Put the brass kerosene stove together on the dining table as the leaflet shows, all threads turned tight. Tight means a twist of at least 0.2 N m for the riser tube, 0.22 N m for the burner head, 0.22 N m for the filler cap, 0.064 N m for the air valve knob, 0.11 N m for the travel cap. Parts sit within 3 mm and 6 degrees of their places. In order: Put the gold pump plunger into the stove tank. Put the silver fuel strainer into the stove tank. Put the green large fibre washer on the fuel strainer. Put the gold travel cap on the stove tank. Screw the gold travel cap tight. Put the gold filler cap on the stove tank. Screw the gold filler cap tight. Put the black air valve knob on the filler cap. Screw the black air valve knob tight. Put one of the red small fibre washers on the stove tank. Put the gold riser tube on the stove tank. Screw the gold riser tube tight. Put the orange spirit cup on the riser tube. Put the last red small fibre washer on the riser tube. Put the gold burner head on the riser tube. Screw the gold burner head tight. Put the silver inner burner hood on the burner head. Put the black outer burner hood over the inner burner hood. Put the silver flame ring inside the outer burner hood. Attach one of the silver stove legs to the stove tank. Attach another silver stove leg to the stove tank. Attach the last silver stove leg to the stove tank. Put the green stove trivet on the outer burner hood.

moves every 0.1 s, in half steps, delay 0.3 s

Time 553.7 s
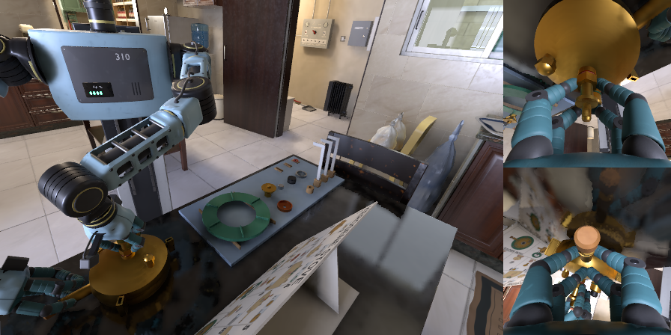C531 R411620322569563536434534567014t518484630i519515630m481505631r481495631e324559355 L433606344501593537400500501020t519518630i519481630m481497629r481507629e467536390

L506498501498548500500
L506498501498548500500
L506498499500546500500
L506498499500546500500
L504498499500546500500
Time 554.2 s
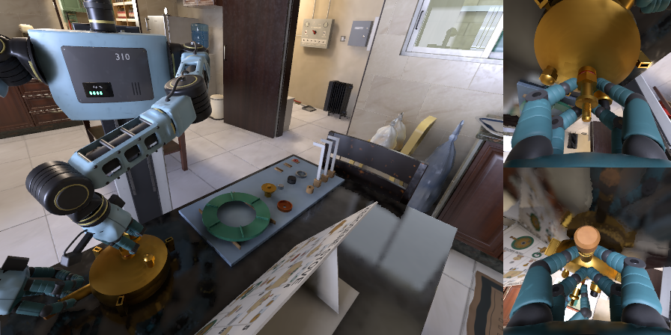C531 R411620322569563536434534567014t518484630i519515630m481505631r481495631e324559355 L434606344513593535406500534020t519518630i519481630m481497629r481507629e464535389

L504498499498546500500
L504498499500546500500
L504498499500548500500
L504498497500548500500
L504498497500546500500
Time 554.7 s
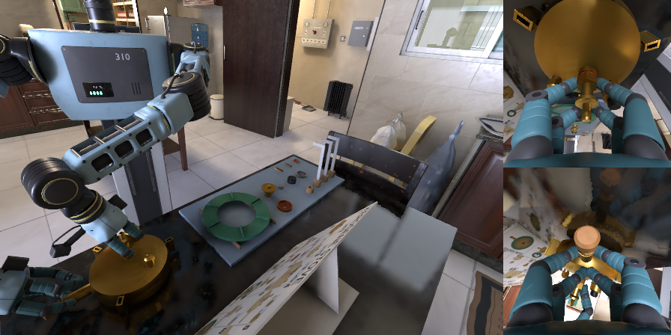C531 R411620322569563536434534567014t518484630i519515630m481505631r481495631e324559355 L436606343524593529423501564020t519518630i519482630m481497629r481507629e463533389

L504498497500546502500
L504498497500546502500
L504498497500546500500
L502498498498546500500
L502498498498546500500
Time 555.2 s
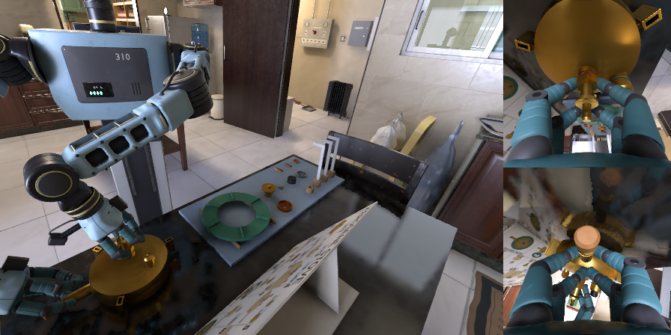C531 R411620322569563536434534567014t518484630i519515630m481505631r481495631e324559355 L437606342533593519449500586020t519518630i519482630m481497629r481507629e464532389

L502498498500546500500
L502496498500546500500
L502498498500544502500
L500498500500530502500
hold
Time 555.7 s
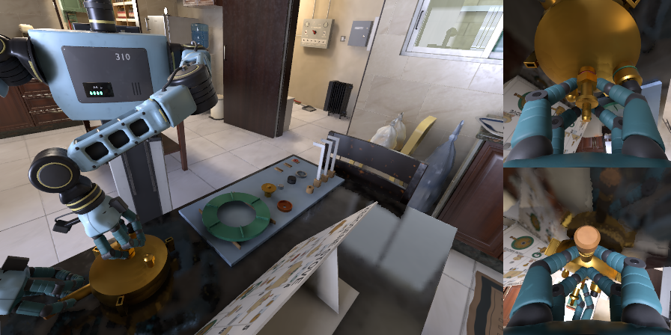C531 R411620322569563536434534567014t518484630i519515630m481505631r481495631e324559355 L437606341537593507481501598020t519518630i519482630m481497629r481507629e467529389

L500498502500506500500
Lt500485495i500525489
hold
hold
L500498500500514500500
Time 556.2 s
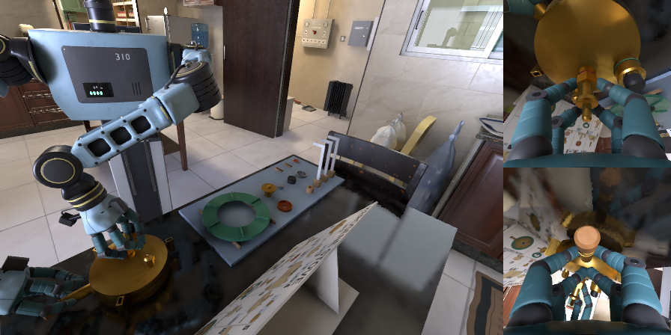C531 R411620322569563536434534567014t518484630i519515630m481505631r481495631e323559355 L437606341538593500498500600020t519518630i519482630m481497629r481507629e469528389

L500498500500528500500
L500498498500538500500
L500498498500542500500
L500498498500542500500
L500498498500542502500
L500498498500542502500
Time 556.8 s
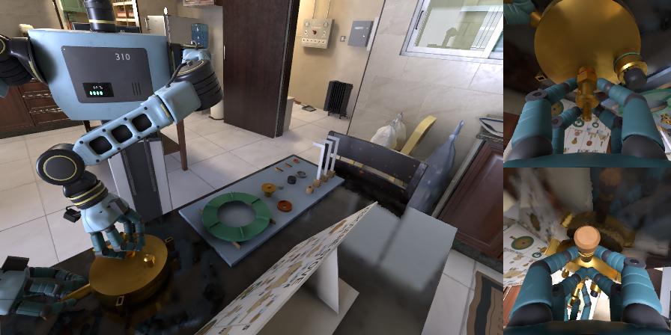C531 R411620322569563536434534567014t518484630i519515630m481505631r481495631e323559355 L437606340537593495514500599020t519518630i519482630m481497629r481507629e470527389

L498498498500544500500
L498498498500544500500
L498498498500544500500
L498498498500544500500
L498498500500540500500
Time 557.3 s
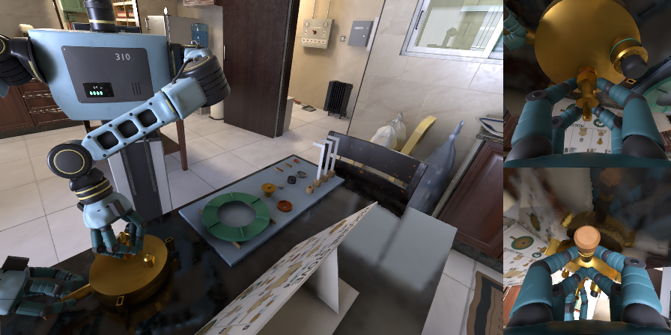C531 R411620322569563536434534567014t518484630i519515630m481505631r481495631e323559355 L437606339534593484544500590020t519518630i519482630m481497629r481507629e474524390

L498498500500530500500
hold
Li501525488
Rt501512495i499478489
Ri499478489 Li501525488
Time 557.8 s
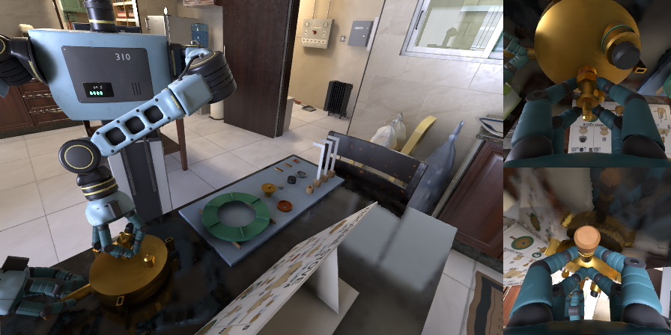C531 R411620322569563536434534567014t518484630i519515630m481505631r481495631e323559355 L436606338528593475566500575020t520518630i519482631m481497629r481507629e477522392

Ri499478489 Li501525488
Ri499479489 L500498502498504502500t499492498i501513495m500511495r500489495
Ri499479489 L500498502498506502500t500501500i500501500m500499500r500499500
Ri499479489 Lt500502500i500498500m500498500r500502500
Ri499479490 L500498502500498500500t500504500i500496500m500496500r500504500
L503494504500480500500t499507500i500492500m500487501r500513501
L503486506500458500500t499508500m500484501r500513501
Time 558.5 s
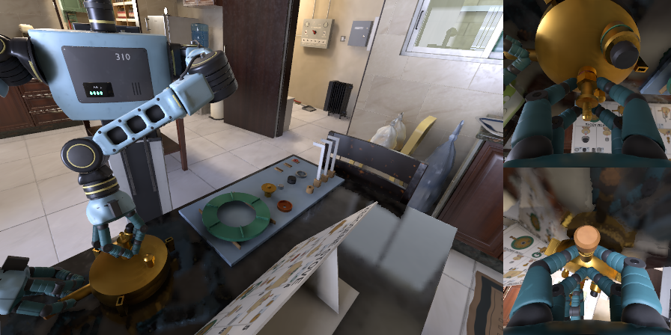C531 R411620322569563536434534567015t519484630i519514630m481505631r481495631e323559355 L436606338527593474568501573023t520520631i519480631m481495630r481508630e478522392

L505480509500428500500t499503500i500498500m500485501r500512501
L506474513500394500500t499499500
L504478516500370500500
L501486518500358500500t500498500r500502500
L499494518500356500500m500499500
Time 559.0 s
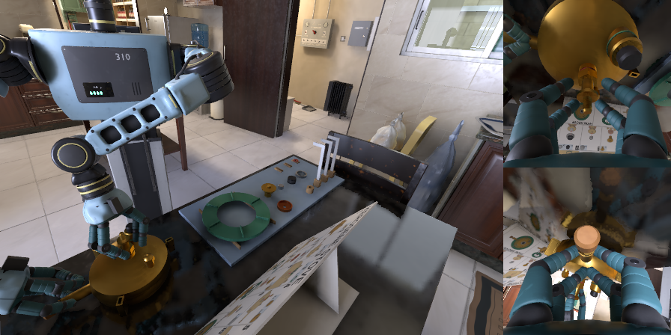C531 R411620322569563536434534567014t519484630i519514630m481505631r481495631e324559355 L437603339533593483545501589037t519527631i519474631m481479631r481522631e476523391

L495496519500354498500m500499500
L492498515500354498500
L490500514500354500500
L489500512500354500500
L489500510500354500500
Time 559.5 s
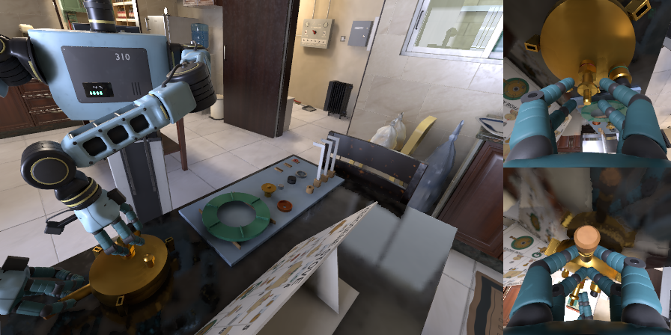C531 R411620322569563536434534567015t519484630i519514630m481505631r481495631e324559355 L436601342531593520446500584033t519525631i519475631m481476631r481524631e467528389

L489498506500354500500
L486500502500354500500
L488498498500354500500e572506522
L489498495500352502500e585502531
L491498493500352502500
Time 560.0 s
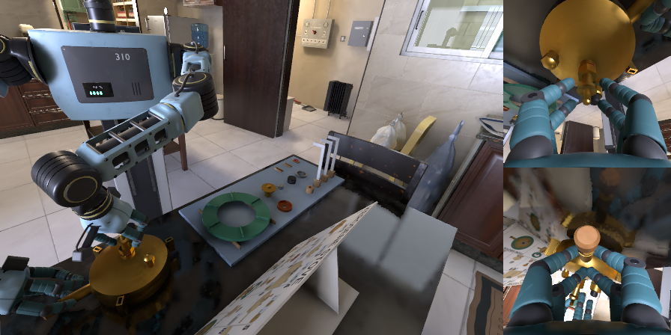C531 R411620322569563536434534567015t519484630i519514630m481505631r481495631e323559355 L433601344498593537400501493033t519525631i519475631m481475631r481524631e468533390

L493498491500352502500
L494498489500352502500
L496498488500352502500
L501496490498352502500
L503496490498354502500
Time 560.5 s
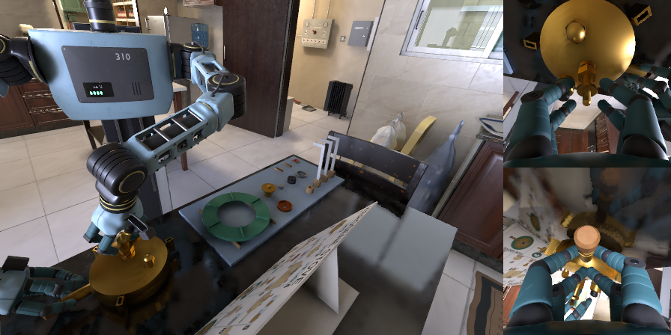C531 R411620322569563536434534567014t519484630i519514630m481505631r481495631e323559355 L430602342467593515460501409033t519525631i519475631m481475631r481524631e485533396

L505502491499354504500
L507510493499354504500
L507518495499366504500
L508522497498388502500e480500485
L506520497498418502500t500496500i500505500m500505500r500496500e477502483
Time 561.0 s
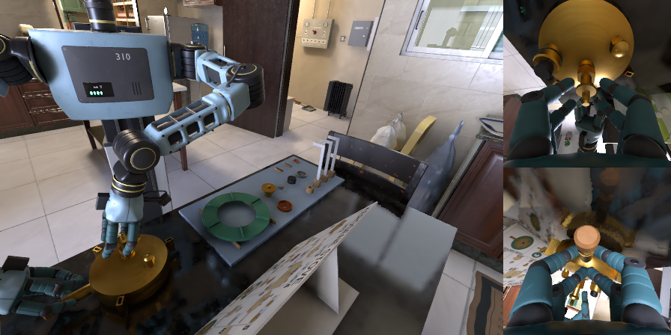C531 R411620322569563536434534567014t519484630i519514630m481505631r481495631e324559355 L431602338472593477561500421033t519525631i519475631m481475631r481524631e497528403

L506512499500450500500e484500488
L504504501500474500500t500496500i500505500m500505500r500496500
Lt500496500i500505500m500505500r500496500
Lt500496500i500501500m500505500r500496500
Lt500501500m500505500r500496500
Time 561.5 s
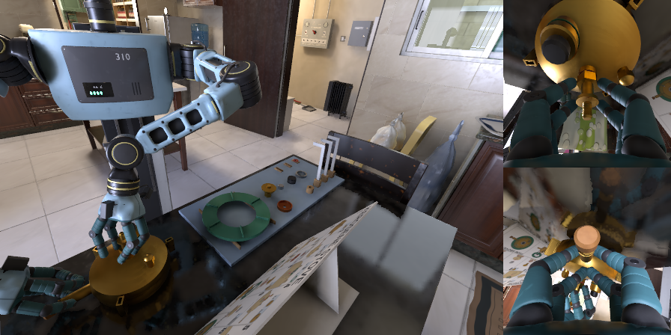C531 R411620322569563536434534567014t519484630i519514630m481505631r481495631e324559355 L432606337491593464597500476026t519521631i519479631m481479631r481521631e494527401

Lm500505500r500496500
Lm500505500r500496500
Lm500505500r500496500
Lm500505500r500496500
Lm500505500r500496500
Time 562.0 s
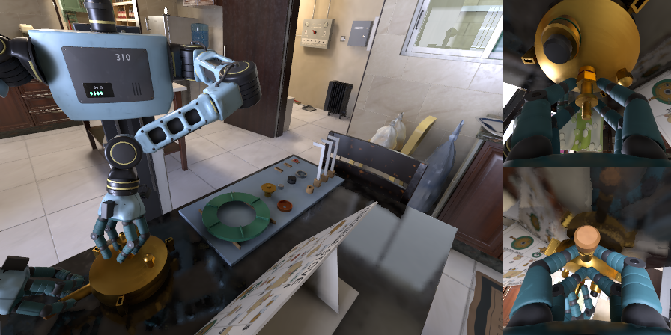C531 R411620322569563536434534567015t519484630i519514630m481505631r481495631e323559355 L432606337492593464598500478026t519521631i519479632m481486631r481516631e494527401

Lm500505500r500496500
Lm500505500r500496500
Lr500496500
L500500502500502500500r500496500
L498500502500514500500i500502499r500499500
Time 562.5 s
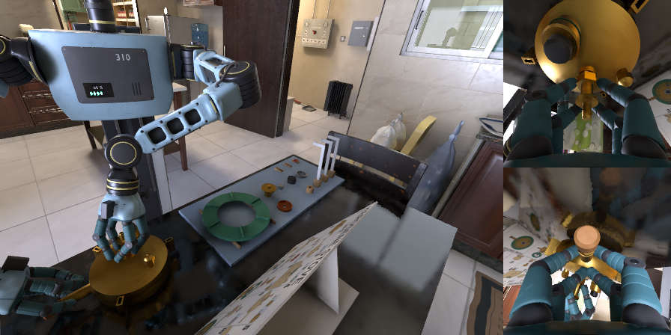C531 R411620322569563536434534567014t519484630i519514630m481505631r481495631e323559355 L432606337492593464598500478026t519521631i519479631m481493631r481511631e494527401

L496500503500530500500t500493498i500512496m500510495r500491496
L497498505500540500500t500487495i500521492m500519489r500482490
L497498505500544500500t500483493i500526488m500525484r500476485
Ri501478489 L497498505500546500500m500523485r500477486
Ri501478489 L497498506500548500500i500526488r500478487
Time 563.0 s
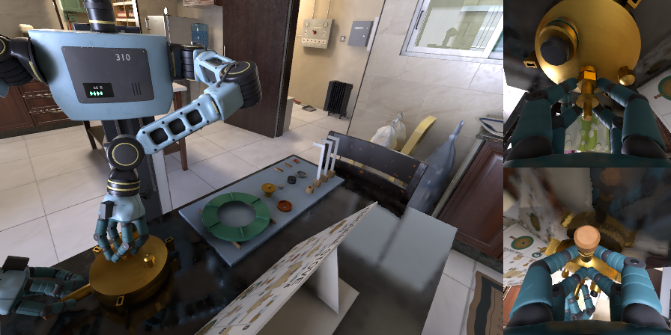C531 R411620322569563536434534567014t519484630i519514630m481505631r481495631e323559355 L432606337488593465595500469023t519520631i519481631m481496631r481508631e494527401

Ri501478489 L497498506498548502500t499485495
Ri501478489 L497498506498546502500
Ri501478489 L500498502500492500500
Ri501479489 L505500503
Ri501479489
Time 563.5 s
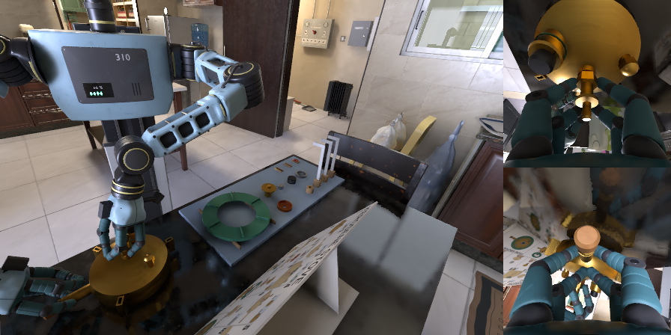C531 R411620322569563536434534567014t519484630i519514630m481505631r481495631e323559355 L431606337477593470580501440023t520520630i519480631m481497630r481507630e496528402

Ri502479489
Ri502479490
Ri502479490 L501498504500500500500
Ri502479489
Ri502479489
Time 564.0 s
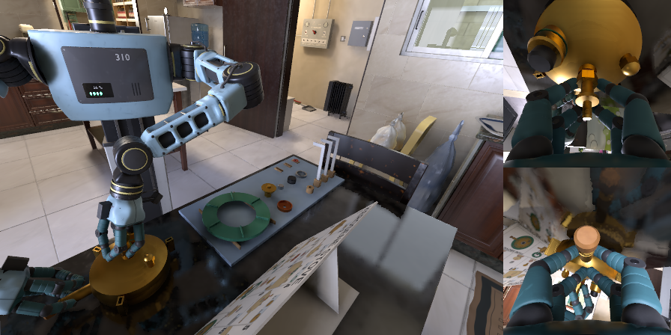C531 R411620322569563536434534567015t519484630i519514630m481505631r481495631e323559355 L431606336479593469583500445021t518519630i519482631m481497630r481507630e495528402

Ri502479489 L503498504
Rt499513496i502479490 L500498502500500500500
Ri502479490
Rm500479487r500521487 Lr500479487
Rt500513495m500480487 Lm500521485r500480487
Lt500487495i500523490m500519488r500482489
Rm500479488 L503498506500498500500t500494498i500511496m500507495r500493495
L505498507t500501500i500499500m500496500r500503500
Ri502478490r500521488 Lt500502500i500497500m500494500r500506500
R501498504i502478490 Lt500504500i500496500m500492501r500507501
Ri502478490 Lt500508500i500493500m500483501r500516501
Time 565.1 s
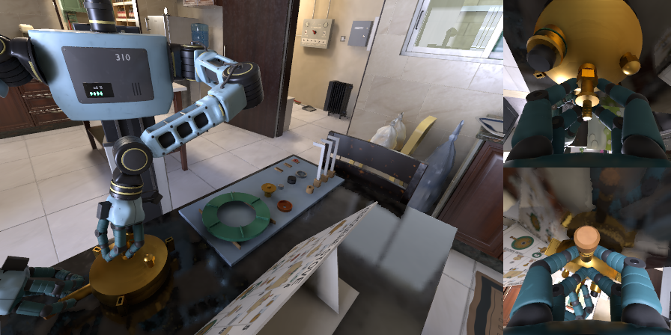C531 R411620322569563536434534567014t518484630i519514630m481505630r481495631e323559355 L430606336479593469583500444021t518519630i519482631m481497630r481507630e495528402

Ri502478490 Lt500509500i500492500m500482501r500514501
Ri502479490 L500498502500498500500t500504501i500496500
Ri502479490 Lt500497500i500501500m500493500
Ri502479490 Lt500495500
Ri502479490 Lt500496500
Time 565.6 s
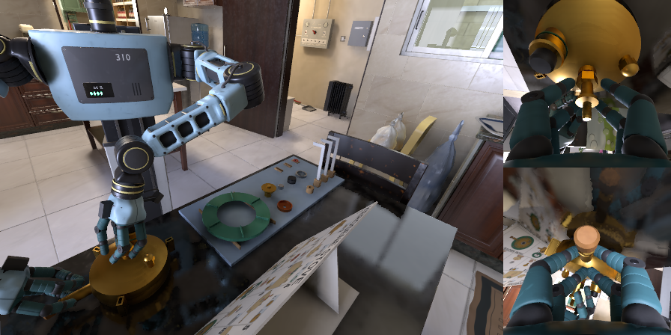C531 R411620322569563536434534567014t518484630i519514630m481505631r481495631e323559355 L431606337479593469583500445037t518528630i519474631m481481631r481521631e496528402

Ri502479490
Ri502479490 Lm500501500r500499500
Ri501479490
Ri501479490
Ri501479490 L501496504
Ri501479490 L501484504
Ri501479490 L503464504
Ri501479490 L503434504
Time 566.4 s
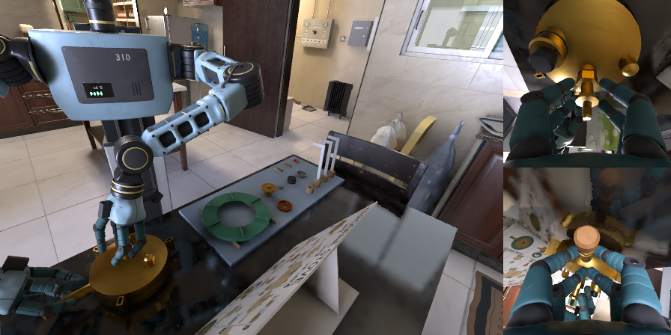C531 R411620322569563536434534567014t518484630i519514630m481505631r481495631e323559355 L431606337479593469584501445033t518524631i519475631m481475631r481525631e496528402

Ri501479490 L514414512502500500500t500509500i500491500m500491500r500509500
Ri501479490 L549416536504498497500t500512500i500489500m500489500r500511500
Ri501479490 L587436561508494499500
Ri501479490 L616466581510490499500e579474592
Ri501479490 L630492591514488498500e579484606
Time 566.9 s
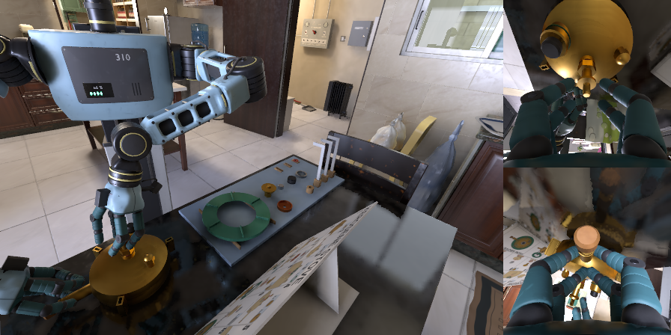C531 R411620322569563536434534567015t518484630i519514630m481505631r481495631e323559355 L432597337479593469584500445036t518526631i519474631m481474631r481526631e498523404

Ri501479490 L632510593516486496500e570494609
Ri501479490 L632520595518484496500e558504609
Ri501479490 L632526595518482496500e548508612
Ri501479490 L632528595518482496500e538510612
Ri501479490 L632532595517480494500
